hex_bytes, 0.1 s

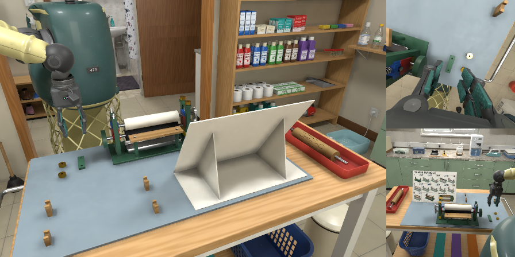R -397 414 800, 0 100 1, -92 0 -40, 45. Base. Camera 1439, 0 46 89, 100 0 0

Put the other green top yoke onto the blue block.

8077F79447FB8057EE901800800800
